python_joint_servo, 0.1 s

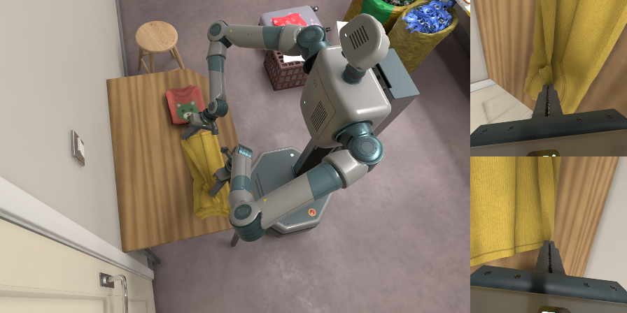R joints 62 42 -99 117 -161 73 2, 608 -193 25, 61 0 -79, 79 -1 61, 3. L joints 79 19 -121 119 -140 91 47, 535 116 33, 49 24 -84, -78 -32 -54, 3. Torso joints 739. Base. Camera 654 552 1387, -17 -39 -90, -97 24 8
right.servo_j([1.083, 0.741, -1.727, 2.044, -2.810, 1.278, 0.028])
right.gripper.move(0.003)
left.servo_j([1.387, 0.329, -2.111, 2.076, -2.447, 1.581, 0.814])
left.gripper.move(0.003)
torso.move(0.739)
base.move(0.000, 0.000, 0.000)

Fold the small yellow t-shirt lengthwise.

right.servo_j([1.082, 0.739, -1.726, 2.039, -2.811, 1.275, 0.026])
right.gripper.move(0.001)
left.servo_j([1.387, 0.329, -2.111, 2.065, -2.452, 1.576, 0.810])
left.gripper.move(0.000)
